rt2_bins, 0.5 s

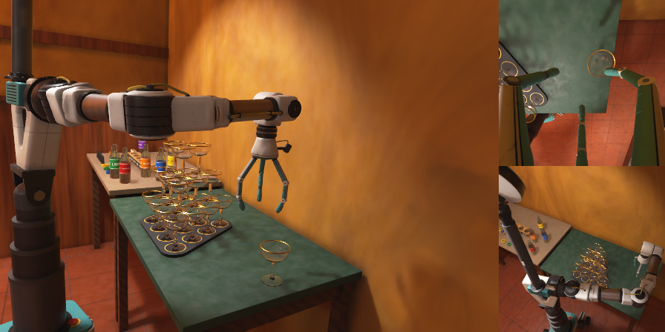R 425 -616 224, 0 1 -100, -73 -68 0, 103, tips 0 -58 199, 50 29 199, -50 29 200. Base. Camera -309 -1207 534, 74 65 -20, 67 -74 7

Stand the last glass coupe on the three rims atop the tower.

0 130 94 82 128 128 128 104 128 128 128 128 128 128 128 128 128 128 128 128
